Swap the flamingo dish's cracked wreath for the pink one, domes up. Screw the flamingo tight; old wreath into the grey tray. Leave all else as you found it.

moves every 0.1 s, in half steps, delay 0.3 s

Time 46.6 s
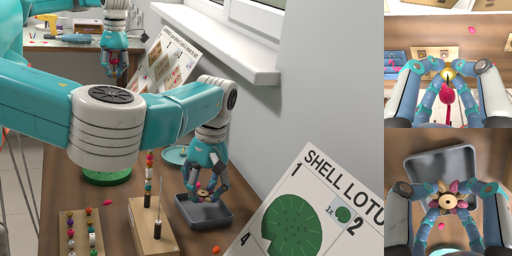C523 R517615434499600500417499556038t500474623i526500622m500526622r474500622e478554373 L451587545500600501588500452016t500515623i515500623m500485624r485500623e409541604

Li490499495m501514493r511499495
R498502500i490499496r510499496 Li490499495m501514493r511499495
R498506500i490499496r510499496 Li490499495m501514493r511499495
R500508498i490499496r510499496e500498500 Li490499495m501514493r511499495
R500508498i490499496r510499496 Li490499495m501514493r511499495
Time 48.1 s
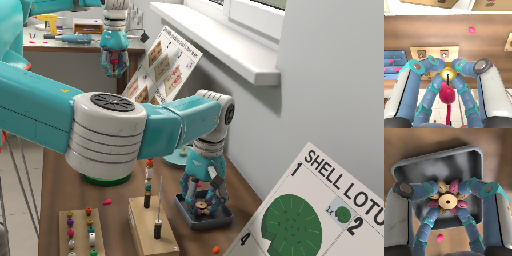C523 R517622434500600500417499555038t500474623i526500622m500526622r474500622e478557373 L451587545500600501588500452016t500515623i515500623m500485624r485500623e409541604

R498496500i490498496r510498496 Li490499495m501514493r511499495
Ri490498496r510498496 Li490499495m501514493r511499495
Ri490498496r510498496 Li490499495m501514493r511499495
Ri490498496r510498496 Li490499495m501514493r511499495
Ri490498497r510498497 Li490499495m501514493r511499495
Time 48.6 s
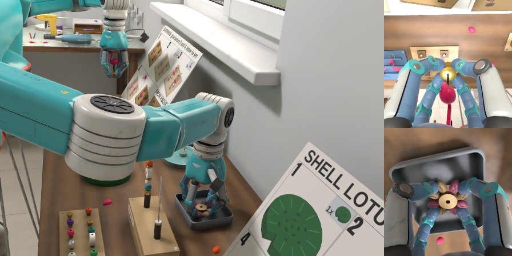C523 R517623434500600500417499555038t500475622i526500622m500526622r474500622e478557373 L451587545500600501588500452016t500515623i515500623m500485624r485500623e409541604

Ri490498497r510498497 Li490499495m501514493r511499495
Rt500505498i493499498m500493498r507499498 Li490499495m501514493r511499495
Rt500502499i498500499m500498499r502500499 Li490499495m501514493r511499495
R498498500t500499500i501500500m500501500r499500500 Li490499495m502514493r511499495
Rt500498500i502500500m500502500r498500500 Li490499495m502514493r511499495
Rt500497500i503500500m500503500r497500500 Li490499495m502514493r511499495
Rm500502500r498500500 Li490499495m502514493r511499495
Li490499495m502514493r511499495
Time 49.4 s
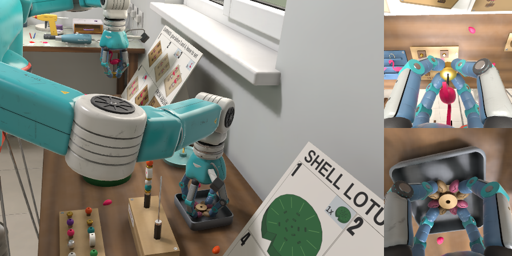C523 R517623434500600500417499555041t500473623i527500622m500527623r473500622e478557373 L451587545500600501588500452016t500515623i515500623m500485624r485500623e409541604

Rr499500500 Li490499495m502514493r511499495
R498494498m500501500r499500500 Li490499495m502514493r511499495
R498484498 Li490499495m502514493r511499495
R498470500 Li490499495m502514493r511499495
R498446502t500499500m500501500 Li490499495m502514493r511499495
R491430507t500494500i506500500m500506500r494500500 Li490499495m502514493r511499495
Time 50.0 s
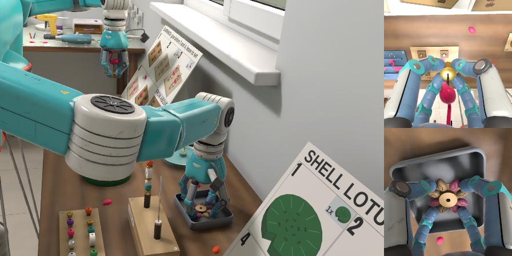C523 R517622434499600500417499555045t500471623i529500622m500529622r471500622e478557373 L451587545500600501588500452016t500515623i515500623m500485624r485500623e409541604

R465430525t500493501r493500501 Li490499495m502514493r511499495
R438442547i506500501 Li490499495m502514493r511499495
R422454560m500503501 Li490499495m502514493r511499495
R412466563t500499500 Li490499495m502514493r511499495
R408476562500504500500i501500500 Li490499495m502514493r511499495
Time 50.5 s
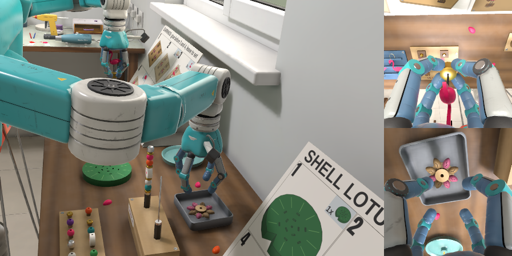C523 R512608438500600501417499555056t500465623i534500623m500534623r466500623e479551373 L451587545500600501588500452016t500515623i515500623m500485624r485500623e409541604

R404484560500508500500e512496539 Li490499495m502514493r511499495
R403494558500508500500e512496543 Li490499495m502514493r510499495
R403498556500508500500e512506553 Li490499495m502514493r510499495
R401500555500510502500e511512559 Li490499495m502514493r510499495
R401498555500510502500 Li490499495m502514492r510499495
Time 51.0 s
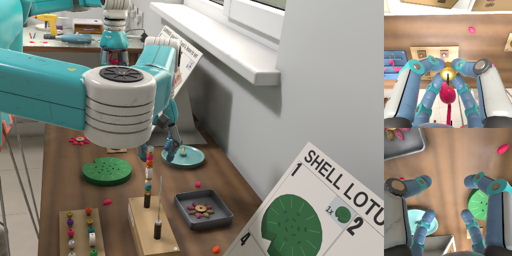C523 R488601454500600500419500558059t500464623i536500623m500536624r464500623e481549380 L451587545500600501588500452016t500515623i515500623m500485624r485500623e409541604

R399500555500510500500 Li490499495m502514492r510499495
R401500557500510500500 Li490499495m502514493r510499495
R403500558500510500500 Li490499495m502514493r510499495
R406502562500510500500 Li490499495m502514493r510499495
R417506571502508500500 Li490499495m502514493r510499495
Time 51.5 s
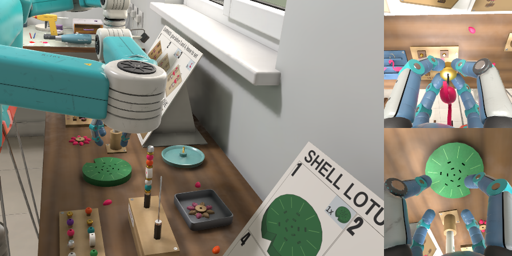C523 R461602469500600500424500565059t500464623i536500623m500536624r464500623e484551398 L451587545500600501588500452016t500515623i515500623m500486623r485500623e409541603

R433512578502508500500 Li490499495m502514493r510499495
R449516584 Li490499495m502514493r510499495
R464518586 Li490499495m502514493
R477520582 Li490499495m502514493
R488518572 Li490499495m502514493
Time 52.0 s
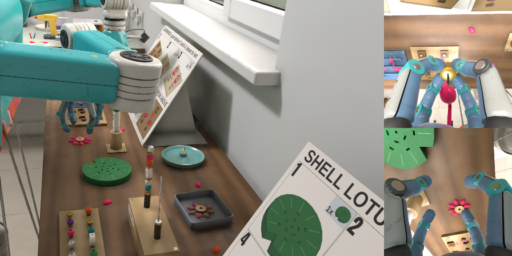C523 R439604488500600500430500571059t500464623i536500623m500536624r464500623e480554424 L451587545500600501588500452016t500515623i515500623m500485623r485500623e409541603

R494514553 Lm502514493
R497508533 Lm502514493
R498502514 Lm502514493
R499498504 Lm502514493
R500498500500500500500 Lm502514493
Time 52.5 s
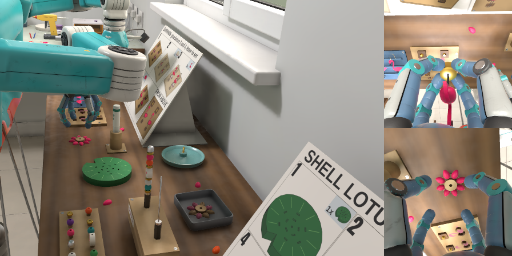C523 R435609506500600500430500571059t500464623i536500623m500536624r464500623e471556442 L451587545500600501588500452016t500515623i515500623m500485623r485500623e409541603

Lm502514493
R498500498 Lm502514493
R496510501 Lm502514493
R494524501 Lt500491495m502514493
R494540501500502500500 Lm502514493
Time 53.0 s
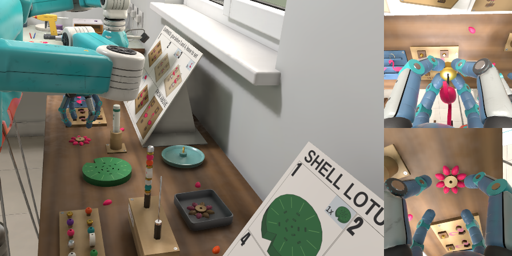C523 R435610507500600500430500571059t500464623i536500623m500536624r464500623e470556443 L451587545500600501588500452016t500515623i515500623m500485623r485500623e409541604

R494548501 Lm502514493
R496540501 Lm502514493
R498530500 Lm502514493
R498520500 Lm502514493r510500496
R498512498 Lm502514493
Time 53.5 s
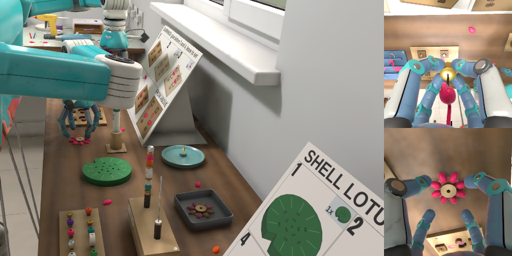C523 R434619508500600500430500572059t500464623i536500623m500536624r464500623e469561444 L451587545500600501588500452016t500515623i515500623m500485623r485500623e409541604

R498504498 Lm502514493
Lm502514493
Rt500501500i499500500m500499500r501500500 Lm502514493
Rt500509500i491500500m500490500r510500500 Lm502514493
Rt500512500i488500500m500488500r512500500 Lm502514493
Rt500512500i488500500m500488500r512500500 Lm502514493
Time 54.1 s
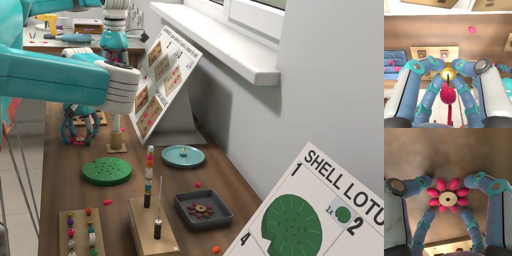C523 R433623508500600501430499572059t500464623i536500623m500536623r464500623e468564444 L451587545501600501588500452016t500515623i515500623m500485623r484500623e409541604

Rt500513500i488500500m500487500r513500500 Lm502514493
Ri490500500m500490500 Lm502514493
Rt500505498i493500498m500493498r508500498 Lm502514493
Rt500511495i486500494m500485494r515500494 Lm502514493
Rt500511495i485500494m500485494r515500494 Lt500492496m502514493
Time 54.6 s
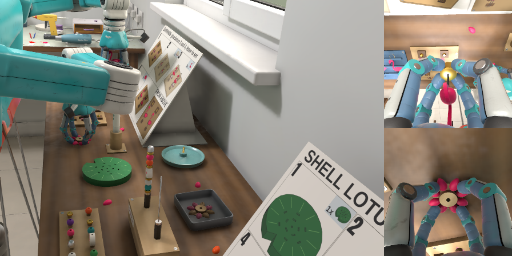C523 R433623508500600501430499572034t500477624i525500624m500525624r476500624e468564444 L451587545501600501588500452016t500515623i515500623m500485623r484500623e409541604

Lm502513493r511500495
Ri486500495 Lm502513493
Lm502513493
Lm502514493
Lm502514494
R500494498 Lm502513494
R500482498 Lm502514493
R501460494 Lm502514493
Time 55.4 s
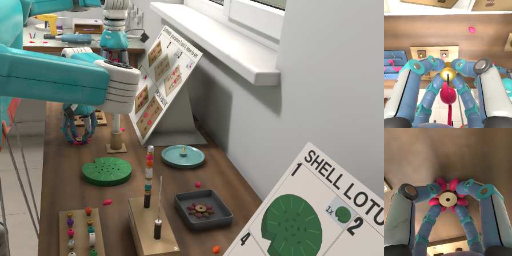C523 R433623508500600501430500572031t500478624i523500624m500523624r477500624e468564444 L451587545501600501588500452016t500515623i515500623m500485623r485500623e409541604

R502438484 Lm502514493
R504438459 Lm502514493
R506454428 Lm502514493
R515468407 Lm502514493
R522478402 Lm502514493
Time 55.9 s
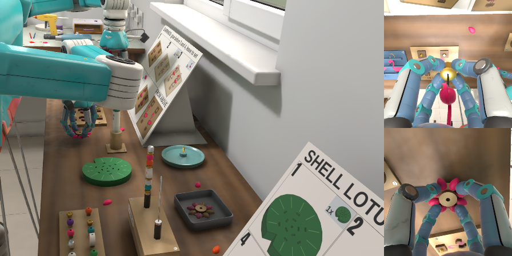C523 R434616506500600500430500572031t500478624i523500624m500523624r477500624e470560442 L451587545501600501588500452016t500515623i515500623m500485624r485500623e409541604

R537486410500498500500 Lm502514493
R559490421498492500500 Lm502514493
R578494438498488500500 Lm502514493
R590496455498488500500 Lm502514493
R597498470500488500500 Lm502514493
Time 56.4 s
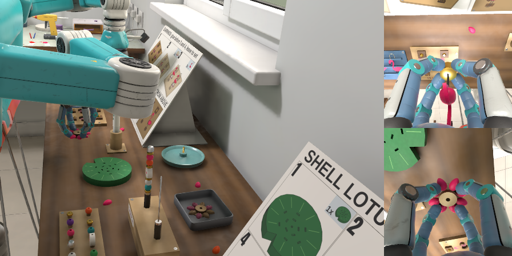C523 R440608484500600501430499571031t500478624i523500624m500523624r477500624e480557422 L451587545501600501588500452016t500515623i515500623m500485624r485500623e409541604

R600496481500486500500 Lm502514493
R601494498500488500500 Lm502514493
R601492514 Lm502514493
R598490532 Lm502514493
R589490546 Lm502514493
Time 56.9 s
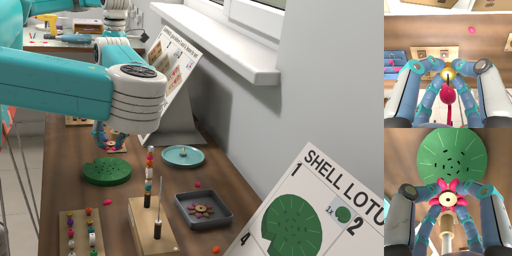C523 R464607473500600501422499563031t500478624i523500624m500523624r477500624e483554402 L451587545501600501588500452016t500515623i515500623m500485624r485500623e409541604

R587490554e497484561 Lm502514493
R583490559 Lm502514493
R577494556 Lm502514493
R570504549 Lm502514493
R547514534 Lm502514493
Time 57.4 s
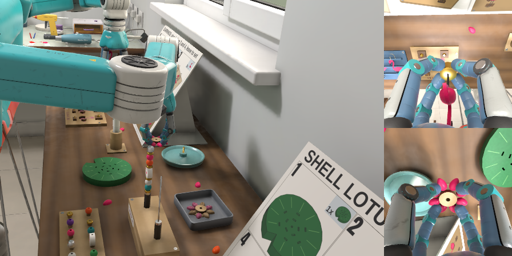C523 R490606482499600500421499561031t500478624i523500624m500523624r477500624e483551410 L451587545501600501588500452016t500515623i515500623m500485624r485500623e409541604

R520526515 Lm502514493
R503526504 Lm502514493
R498520500 Lm502514493
R498510500 Lm502514493
Lm502514493
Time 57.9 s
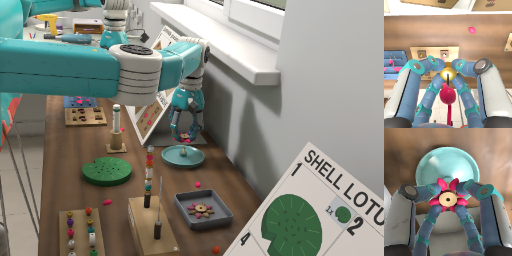C523 R505609493499600500421499561031t500478624i523500624m500523624r477500624e480551425 L451587545500600501588500452016t500515623i515500623m500485624r485500623e409541604

Lm502514493
Lm502514493
Lm502514493
R498498500 Lm502514493
R496498501 Lm502514493
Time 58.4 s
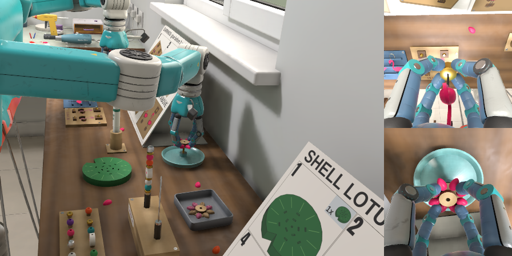C523 R505612493500600500421500561031t500478624i523500624m500523624r477500624e479553425 L451587545500600501588500452016t500515623i515500623m500485624r485500623e409541604

R496502501 Lm502514493
R498506500 Lm502514493
R498508500 Lm502514493
R498508498 Li491500496m502514493
R498508498 Lm502514493
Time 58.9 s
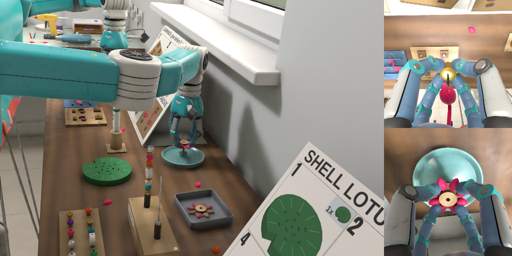C523 R505612493500600500421500561031t500478624i523500624m500523624r477500624e479553425 L451587545500600501588500452016t500515623i515500623m500485624r485500623e409541604

R498498500 Lm502514493
Lm502514493
Lm502514493
Lm502514493
R500498498 Lm502514493
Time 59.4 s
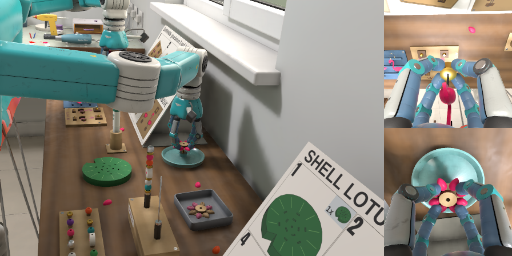C523 R505614493500600500421500561031t500478624i523500624m500523624r477500624e479554425 L451587545501600501588500452016t500515623i515500623m500485624r485500623e409541604

Lm502514493
Lm502514493
Lm502514493
R499498496 Lm502514493
R499502496 Lm502514493
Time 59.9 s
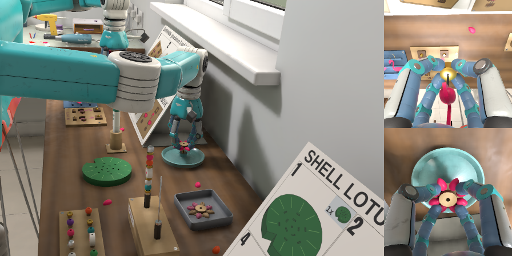C523 R505614493500600500421500561031t500478624i523500624m500523624r477500624e479554425 L451587545500600501588500452016t500515623i515500623m500485624r485500623e409541604

R498506498 Lm502514493
R498508500 Lm502514493
R498508500 Lm502514493
R498508500 Lm502514493
R498508500 Lm502514493
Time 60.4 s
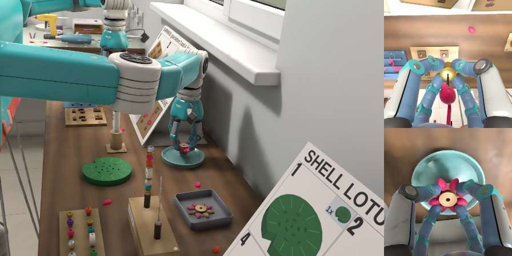C523 R505615493500600500421500561031t500478624i523500624m500523624r477500624e479555425 L451587545500600501588500452016t500515623i515500623m500485624r485500623e409541604

R498508500 Lm502514493
R500508500 Lm502514493
R500508500 Lm502514493
R498508500 Lm502514493
R500498500 Lm502514493
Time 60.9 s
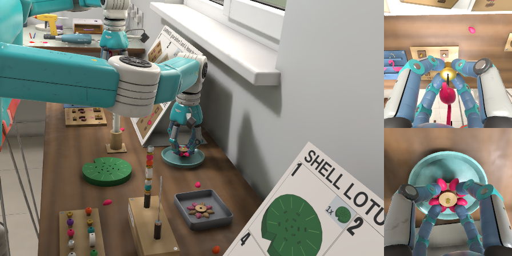C523 R505618493500600500421500561031t500478624i523500624m500523624r477500624e479557425 L451587545500600501588500452016t500515623i515500623m500485624r485500623e409541604

Lm502514493
Lm502514493
Lm502514493
Lm502514493
Lm502514493
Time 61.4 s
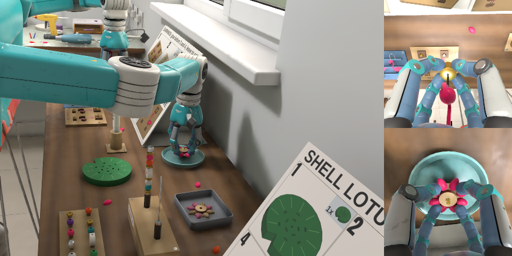C523 R505618493500600500421500561031t500478624i523500624m500523624r477500624e479557425 L451587545500600501588500452016t500515623i515500623m500485624r485500623e409541604

R498498498t500509497i488500495m500487495r513500495 L501496494m502514493
Rt500504498i494500497m500494497r507500497 L504496485m502514493
R498492500t500497500i502500499m500502499r498500499 L510494468m502514493
R498482500t500485499i514500499m500514499r486500499 L518494445m502514493
R498464498t500484499i515500499m500515499r485500498 L527492423m502514493
R499444496t500486499i514500499m500514499r486500499 L533490408m502514493
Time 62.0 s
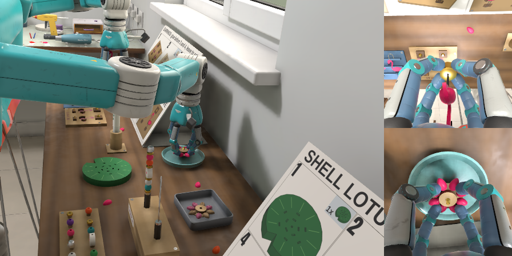C523 R505618493500600501421500561031t500478624i523500624m500523624r477500624e479557425 L451587544501600501588500452016t500515623i515500623m500485624r485500623e410541603

R504430483t500495500i506500500m500506500r494500500 L534488402m502514493
R508428456t500500501i501500500m500501500 L534490402m502514493
R514430431t500502500r501500500 L540492401m502514493
R517434419r501500500 L547494404m502514493
R518438415 L556500411m502514493
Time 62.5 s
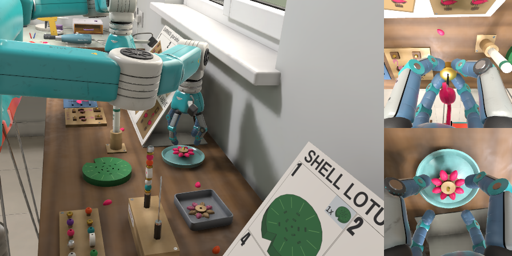C523 R506607492500600501421500561062t500462623i537500623m500537623r463500623e480551423 L459585523500600501588500452016t500515623i515500623m500485624r485500623e429543588

R518440413e505466421 L567506422t500491496i489500495m502516492r513500494
R518440413 L577512432t500492496m502515492r512500494
R518440415 L585516443t500491496i488500494m502516491r514500493
R518442417 L588526455500494498500t500489495i486500493m502518490r515500492
R517446421 L589538473498482498500m502518490r516500491
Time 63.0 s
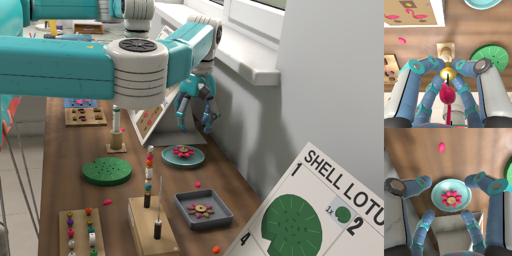C523 R511591470500600501421500561059t500464623i537500623m500537623r463500623e484543403 L474586499500600501588501452016t500515623i515500623m500485624r485500623e444542564

R513454435 L584550494498470498500m502518490
R508468456 L578560511499458496500m502518490
R505480477 L561564517499450496500m502518490
L535562515500442498500m502518490r515500492
L513550508500444498500m502518490
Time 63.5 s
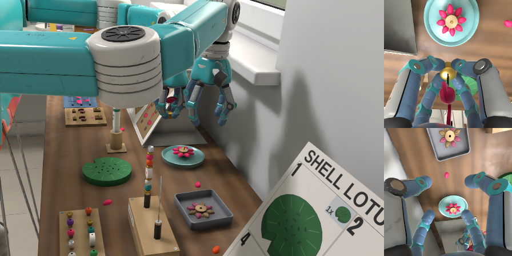C523 R516577449500600501421500561059t500464623i537500623m500537623r463500623e482536386 L497595489499600501593501463016t500515623i515500623m500486623r485500623e449545544

R498498498 L505534503500460498500t500491495i488500494m502516492r513500494
L500522500500476500500t500492496i490500495m502513493r510500495
L498514500500490500500m502513493
L498510500m502513493
Lm502514493
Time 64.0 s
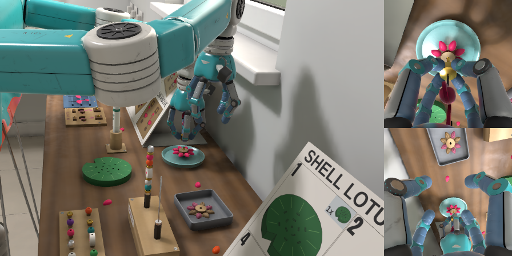C523 R517574446500600500421500561059t500464623i537500623m500537623r463500623e482535384 L506610492500600501600499507016t500515623i515500623m500486623r485500623e449552538

Lm502514493
R498496500 Lm502513493
Lm502513493
Lm502513493
L498498498m502513493
L498500498m502513494
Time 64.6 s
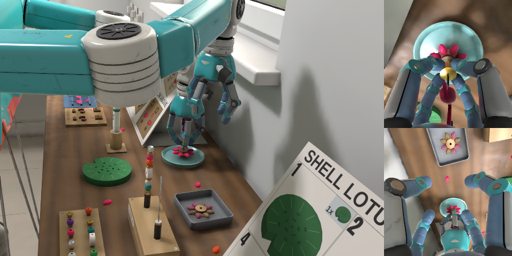C523 R517574446500600500421500561059t500464623i537500623m500537623r463500623e482535384 L506613492500600501599499512016t500515623i515500623m500485623r485500623e449553537

L498506498m502513494
L500508500m502513494
L500508500m502514493
L498508500m502514493
L498508500m502514493
L498508500m502514493
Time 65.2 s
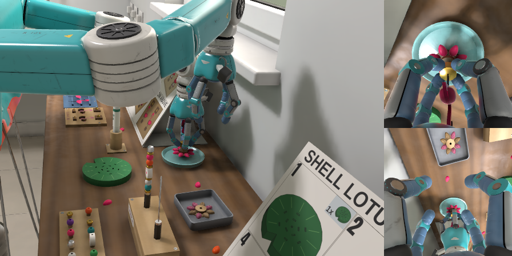C523 R517574446500600500421500561059t500464623i537500623m500537623r463500623e482535384 L506614492500600501599500512016t500515623i515500623m500485623r485500623e449554537

Li489500495m502514493r511500495
L498496500t500490495i487500494m502517492r514500493
Lt500489494i486500493m502517491
Lm502517491r515500492
Lm502517491
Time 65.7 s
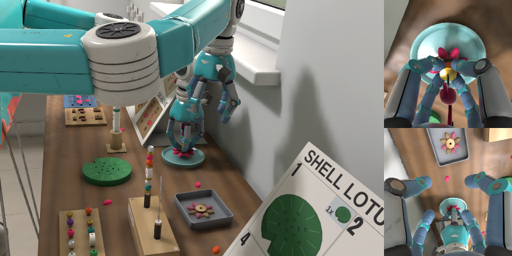C523 R517574446500600500421500561059t500464623i537500623m500537623r463500623e482535384 L506616492501600501599499512016t500515623i515500622m500485623r485500623e449555537

Lm502517491
Lm502517491
L500498500t500491496i489500495m502514493r511500495
L500502500t500492496i490500495m502513493r510500495
L498504500500504500500i489500495m502514493r511500495
L498506500500520500500t500490495i488500494m502516492r513500494
L500506500500538500500t501489495i486500493m502517491r515500493
L500506500500566500500t501489494m502518490r515500492
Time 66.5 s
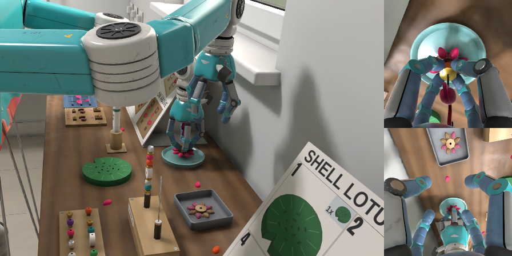C523 R517574446500600500421500561059t500464623i537500623m500537623r463500623e482535384 L506616492500600501599500512016t500515623i515500623m500485623r485500623e449555536

L500506500500592500500m502518490
L500504500500606500500m502518491
L500504500500608500500m502518491
L500504500500608500500m502518491
L500504500500608500500m503518491
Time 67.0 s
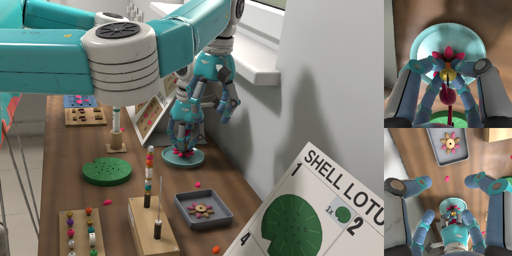C523 R517574446500600500421500561059t500464623i537500623m500537623r463500623e482535384 L506616492500600501594500465015t500514622i514500622m500486623r485500622e449555536

L500504500500610500500m503518491
L500504500500608500500m503518491
L500504500500608500500m502518491
L500506500500610500500i486500493m502518491
L500504500500610500500m502518491
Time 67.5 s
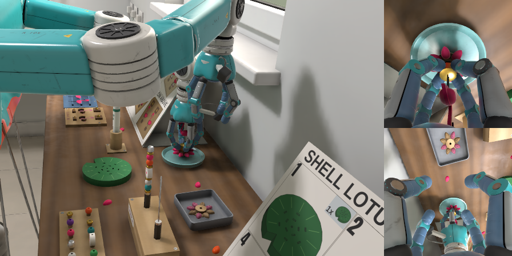C523 R517574446500600500421500561059t500464623i537500623m500537623r463500623e482535384 L506616492500600501522501402015t500514622i514500622m500486623r485500622e449554536

L500504500500610500500m502517491
L500504500500610500500m502517491
L500504500500610500500m502517491
L500504500500608500500m502517491
L498504500500608500500m502517491
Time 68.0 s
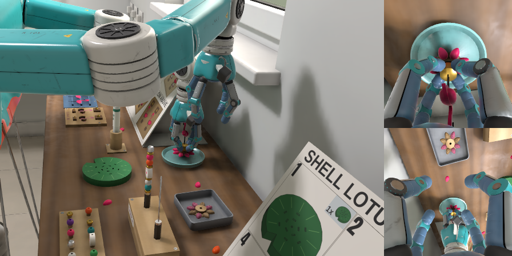C523 R517574446500600500421500561059t500464623i537500623m500537623r463500623e482535384 L506616492500600501430501429015t500515622i514500622m500486623r485500622e449553536

L498504500500608500500m502517491
L500506500500606500500t500490496i488500494m502515493r513500494
L500504500500574500500t500496498i495500498m501506497r505500498
L498500500502532500500t500501500i501500500m500499500r499500500
L498496500t500502500i502500500m500498500r498500500
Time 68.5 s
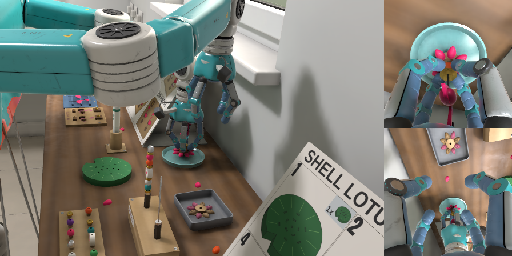C523 R517574446500600500421500561059t500464623i537500623m500537623r463500623e482535384 L506617492501600501402501520015t500515622i514500622m500486623r485500622e449552537

L498494500500498500500t500503500i503500500m500497500r497500500
L498492500500466500500t500504500i504500500m500496500r496500500
L498494500500426500500
L500496498500402500500t500502500m500497500
L498498500498398500500t500501500i502500500m500497500
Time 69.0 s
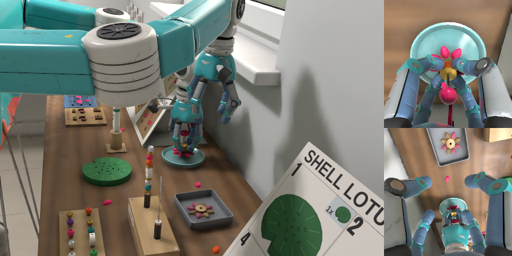C523 R517574446500600500421500561059t500464623i537500623m500537623r463500623e482535384 L506616492501600501414500551020t500517623i517500623m500484623r483500623e449552537

L498496500498396500500t500501500r499500500
L498496500500398500500i502500500r499500500
L498496498500398500500e500508498
L498498498500398500500r499500500
L498498500500396500500
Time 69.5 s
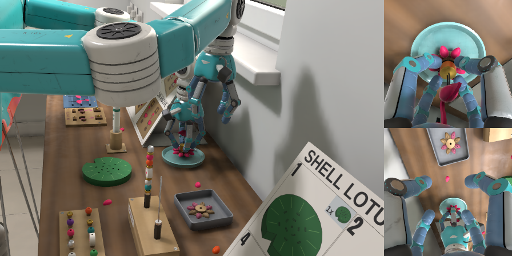C523 R517574446500600500421500561059t500464623i537500623m500537623r463500623e482535384 L506616492500600501405500470028t500521623i520500623m500479623r480500623e449552537

L500498500500396498500
L500496500500396498500
L498496500500398500500
L498496500500398500500
L498498498500398500500
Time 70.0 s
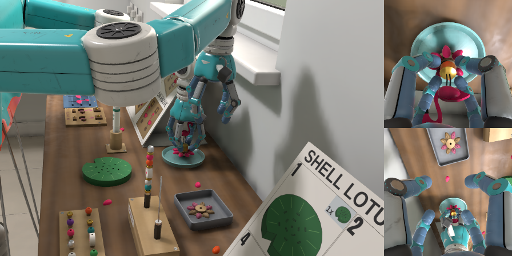C523 R517574446500600500421500561059t500464623i537500623m500537623r463500623e482535384 L506616492501600501469501405029t500521623i522500623m500479623r479500623e449553537

L498498500500396500500
L498498500500396500500
L498498500500398500500
L498496498500396500500e498510500
L498496498500396500500
